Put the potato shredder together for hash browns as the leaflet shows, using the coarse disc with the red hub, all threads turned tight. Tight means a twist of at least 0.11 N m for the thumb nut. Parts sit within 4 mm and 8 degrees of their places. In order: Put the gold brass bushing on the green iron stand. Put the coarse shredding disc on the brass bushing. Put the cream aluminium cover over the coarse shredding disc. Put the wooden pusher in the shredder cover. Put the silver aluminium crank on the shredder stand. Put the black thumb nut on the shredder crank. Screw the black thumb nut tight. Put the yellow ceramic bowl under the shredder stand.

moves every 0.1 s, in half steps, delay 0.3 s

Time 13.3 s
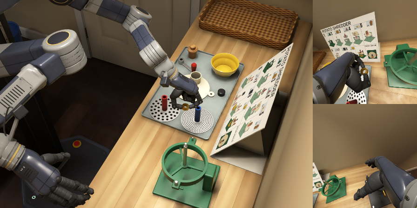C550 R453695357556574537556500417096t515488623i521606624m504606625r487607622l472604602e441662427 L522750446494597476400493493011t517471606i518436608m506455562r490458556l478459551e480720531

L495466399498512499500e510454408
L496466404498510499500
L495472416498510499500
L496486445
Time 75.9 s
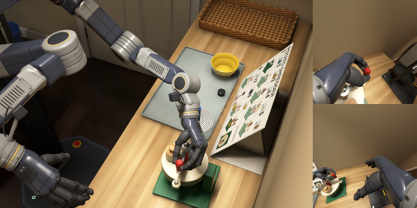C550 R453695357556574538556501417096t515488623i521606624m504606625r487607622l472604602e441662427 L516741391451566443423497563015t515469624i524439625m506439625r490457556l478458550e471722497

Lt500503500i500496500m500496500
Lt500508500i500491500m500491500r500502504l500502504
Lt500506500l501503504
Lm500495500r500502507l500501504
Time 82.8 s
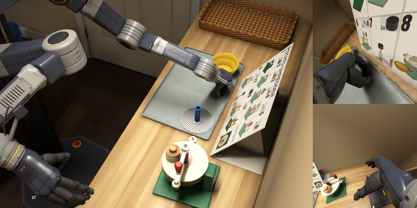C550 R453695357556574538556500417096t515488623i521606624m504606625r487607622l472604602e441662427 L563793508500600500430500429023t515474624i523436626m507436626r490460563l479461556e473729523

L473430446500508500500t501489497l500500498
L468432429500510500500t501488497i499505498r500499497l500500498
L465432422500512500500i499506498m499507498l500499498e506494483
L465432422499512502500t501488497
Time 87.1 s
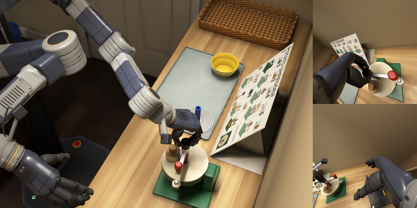C550 R453695357556574538556501417096t515488623i521606624m504606625r487607622l472604602e441662427 L521740409500600500402500479022t515474624i524437625m506436626r490457556l478458551e468707478

L498500503499608502500
L498500503500608500500
L498500503500604500500
L498500503499600502500
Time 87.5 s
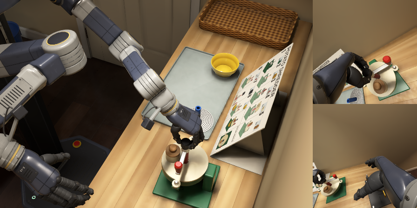C550 R453695357556574538556501417096t515488623i521606624m504606625r487607622l472604602e441662427 L521740409500600500413500550022t516474624i524436625m506436626r490457556l478458551e474716494

L498500503499594502500e525456498
L499500504499586502500
L499500504499578502500
L498500503499562502500
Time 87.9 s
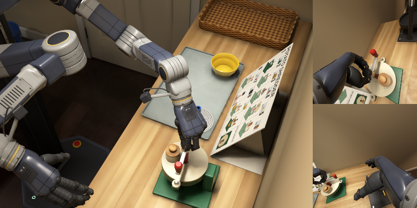C550 R453695357556574538556501417096t515488623i521606624m504606625r487607622l472604602e441662427 L521740409501600500472500596022t516474624i524437625m506436626r490457556l478458551e478712497

L498500503500532500500
hold
Lt498488497i498507498
hold
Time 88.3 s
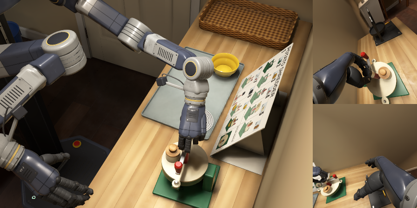C550 R453695357556574538556500417096t515488623i521606624m504606625r487607622l472604602e441662427 L521740409500600499523500597022t517474624i524436625m506437626r490457556l478458551e480702491

hold
L499500504500502500500t499494499i499504499m500504499
L499500504500498500500t500499500i500501500m500501500
L499500504502472501500t500501500i501499500m500499500
L499502504502444501500t500502500i501497500m500497500
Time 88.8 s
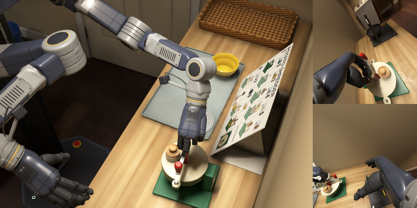C550 R453695357556574538556500417096t515488623i521606624m504606625r487607622l472604602e441662427 L521740409500600499524500597023t516474624i524436626m506437626r490457556l478458551e480701491

L498502503500430500500t500504500i500496500m500496500
L498498503498426499500t500505500i499493500m500492500r500501502l500501501
L496496502498424499500t499502500m500494500r500502504l500501503
L496496499499428502500i500497500m500497499r500501503l500502506
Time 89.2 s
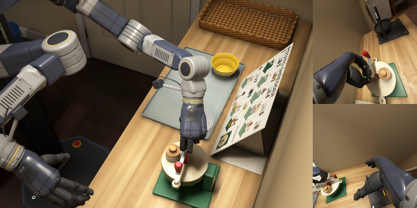C550 R453695357556574538556501417096t515488623i521606624m504606625r487607622l472604602e441662427 L521740409500600500490500599028t516476624i525433626m506433626r490457556l478458551e479710497

L498494496499454502500r500501506
L501488491l500501502
L507490490r500500504l501500502
L508496491500500500500r500500502
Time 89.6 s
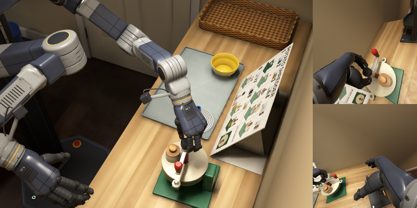C550 R453695357556574538556500417096t515488623i521606624m504606625r487607622l472604602e441662427 L521739409500600499445501584036t516478624i524428626m506428625r490459560l478461556e477716498

L512496496r500500502
L517496499t499494499l500500502
L521498497t498491499
L521498490t498489499r500500501
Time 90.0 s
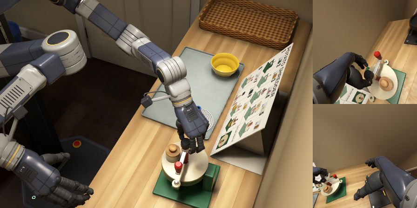C550 R453695357556574538556500417096t515488623i521606624m504606625r487607622l472604602e441662427 L523739407500600500444500583042t516485625i524428626m506428625r490459565l479461558e477713496

L515498481t500487499
L506498476t503487499
L493496474t505489499
L481496478t506492499
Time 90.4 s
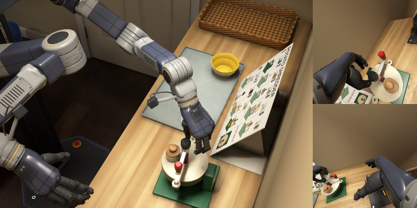C550 R453695358556574538556500417096t515488623i521606624m504606625r487607622l472604602e441662427 L528739406500600500444500583039t510482625i524428626m506428625r490459566l478461559e477710494

L474498485t507497499
L473500494t506503500
L475500505t504506501e500506507
L480500513t502508502
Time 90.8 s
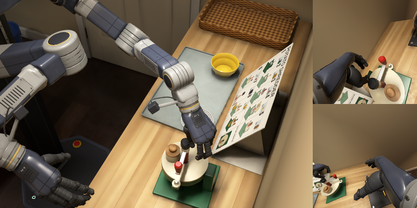C550 R453695357556574538556501417096t515488623i521606624m504606625r487607622l472604602e441662427 L526738401500600500444500583025t514468623i524428626m506428625r490459566l478461559e477708490

L486500522t500510502
L491502528t497512502
L503500528t495512502
L513502528t492512502
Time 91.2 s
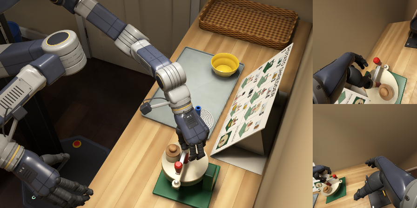C550 R453695357556574538556501417096t515488623i521606624m504606625r487607622l472604602e441662426 L521738402500600499444501583027t521470623i524428626m506428625r490459566l478461559e476711493

L522502524t490510501
L527502517t489504500
L528502504t490498499
L522500493t494494499
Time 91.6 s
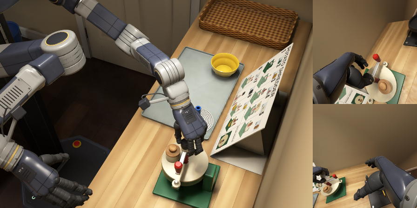C550 R453695357556574538556500417096t515488623i521606624m504606625r487607622l472604602e441662427 L522738406500600500444500583042t520485625i524428626m506428625r490459566l478461559e477713496

L511498483t498493499
L503496481t501493500
L494496480t504493500
L485496479t506492500
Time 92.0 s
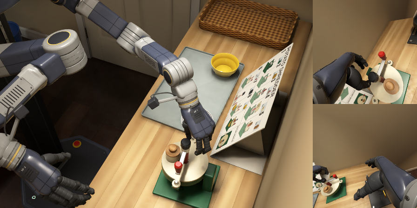C550 R454695357555574538556501417096t515488623i521606624m504606625r487607622l472604602e441662427 L527739406500600500444500583042t508484624i524428626m506428625r490459566l478461559e478710494

L478496483t509493500
L471498490t511496501
L465498499t513501501
L466498509t513507502
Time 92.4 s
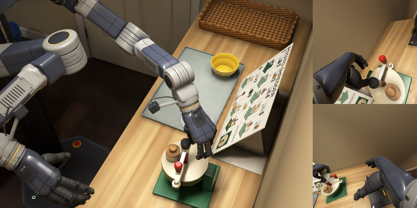C550 R454695357555574538556501417096t515488623i521606624m504606625r487607622l472604602e441662427 L527739402500600500444501583031t505474623i524428626m506428625r490459566l478461559e477708491

L479502522t509511502
L490504529t504513502
L503504528t500511502
L512502525t497508501
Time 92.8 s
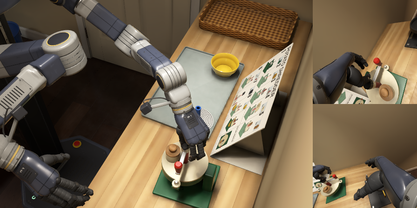C550 R453695357556574538555500417096t515488623i521606624m504606625r487607622l472604602e441661426 L521738402500600499445501583029t521472623i524428626m506428625r490459566l478461559e476711493

L518502519t495506501
L523502513t491502500
L524500504t490498500
L522500495t492493499
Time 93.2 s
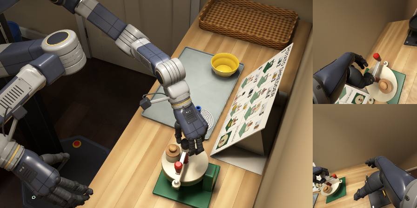C550 R453695357556574538556501417096t515488623i521606624m504606625r487607622l472604602e441662427 L522739407500600499444500583042t525485625i524428626m506428625r490459566l478461559e477713496

L514498493t493489499
Lt496487499
Lt499487499
Lt502490499
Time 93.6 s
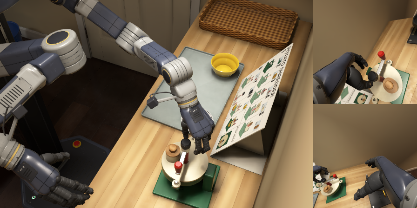C550 R453695358556574538556500417096t515488623i521606624m504606625r487607622l472604602e441662427 L527739407500600500444500583044t513487625i524428626m506428625r490459566l478461559e477710494

Lt504492499
L497496491t505493499
L499496480t506495499
L492496476t507496500
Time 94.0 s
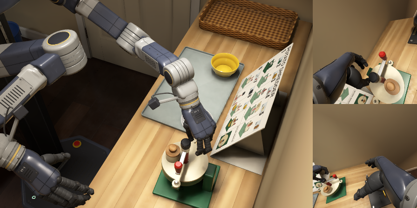C550 R453695357556574538556501417096t515488623i521606624m504606625r487607622l472604602e441662427 L527739407500600500444500583035t510478624i524428626m506428625r490459566l478461559e478710494

L484498477t507498500
L476498482t508501501
L471498490t508504501
L471498505t506507502
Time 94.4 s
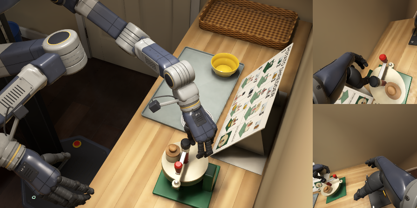C550 R454695357556574538556501417096t515488623i521606624m504606625r487607622l472604602e441662427 L527739403500600500444500583028t511471623i524428626m506428625r490459566l478461559e477708491

L476502515t503509502
L483502522t501512502e505512518
L492500526t498511501
L504500527t496509501
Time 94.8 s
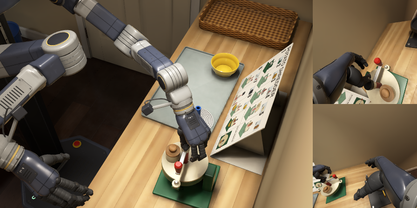C550 R453695357556574538555501417096t515488623i521606624m504606625r487607622l472604602e441661426 L522739401500600499445501583028t521471624i524428626m506428625r490459566l478461559e476711492

L512500525t494507501
L520500520t492504500
L525500514t491500500
L525500502t491496499
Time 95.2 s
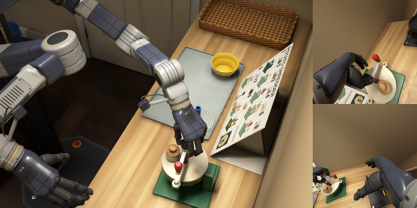C550 R453695357556574538556500417096t515488623i521606624m504606625r487607622l472604602e441662427 L521739406500600499444501583040t522483625i524428626m506428625r490459566l478461559e477713496

L522498493t493492499
L513498484t496490499
L504498479t500489499
L495496478t503490499
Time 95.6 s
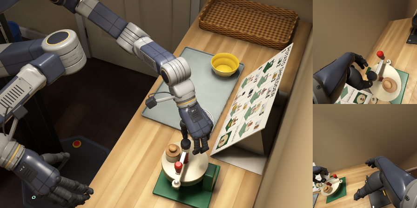C550 R453695357556574538556500417096t515488623i521606624m504606625r487607622l472604602e441662427 L526739407500600500444500583044t511487625i524428626m506428625r490459566l478461559e478711495

L485496479t506491499
L478498483t509493500
L471500490t510498501
L467500500t511503502
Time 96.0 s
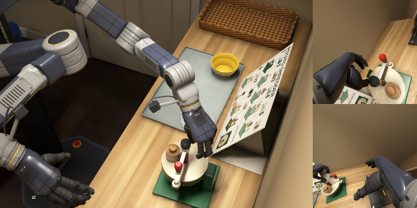C550 R454695357556574538556501417096t515488623i521606624m504606625r487607622l472604602e441662427 L527739403500600500444500583032t507475623i524428626m506428625r490459566l478461559e477708491

L471498512t509508502
L483502522t505510502
L491504528t502512502
L503502528t498510501
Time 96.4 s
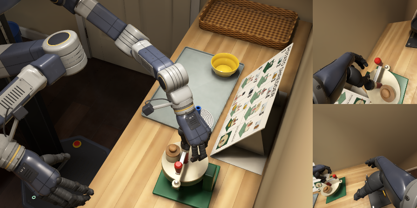C550 R453695357556574538556501417096t515488623i521606624m504606625r487607622l472604602e441662426 L522738401500600499445501583025t518468623i524428626m506428625r490459566l478461559e476710492

L511504527t495510501
L519502522t493508501
L525502516t492505501
L527504506t491500500
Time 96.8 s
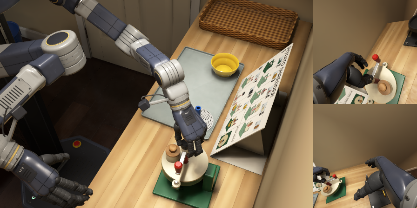C550 R453695357556574538556500417096t515488623i521606624m504606625r487607622l472604602e441662426 L521739405500600499445501583036t524479624i524428626m506428625r490459566l478461559e477713495

L525504495t490495500
L515500484t492490499
L505498477t496488499
L494496477t501488499
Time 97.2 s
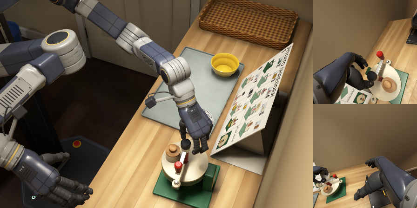C550 R453695358556574538556500417096t515488623i521606624m504606625r487607622l472604602e441662427 L526739407500600500444500583046t515489625i524428626m506428625r490459566l478461559e478711495

L485496479t505489499
L478496483t508490500
L472498489t510494500
L466498497t512497501
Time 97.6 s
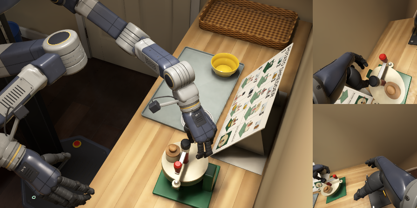C550 R454695357556574538556501417096t515488623i521606624m504606625r487607622l472604602e441662427 L527739403500600500444500583035t505478623i524428626m506428625r490459566l478461559e477708491

L465498503
L467496507t519503502
L469496511t521508503
L477496514t523513504
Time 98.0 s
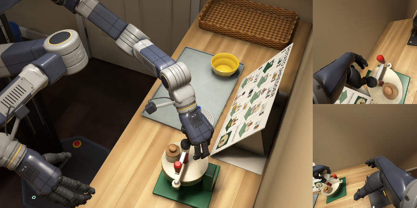C550 R454695358555574538556501417096t515488623i521606624m504606625r487607622l472604602e441662427 L525740404501600500445501583025t501468621i524428626m506428625r490459566l478461559e477711493

R490496501498500499500 L480496516t524518505
L475500520t522522505
L465510520t524525504e501514517
L469518511t524523503
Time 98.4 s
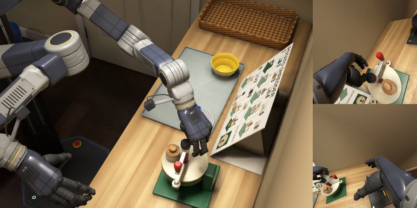C550 R454695357555574537556500417096t515488623i521606624m504606625r487607622l472604602e441661427 L525739407501600499445501583019t507462620i524428626m506428625r490459566l478461559e477713496

L487518501t514512500
Lt491497500
Lt488492500
Lt488491500
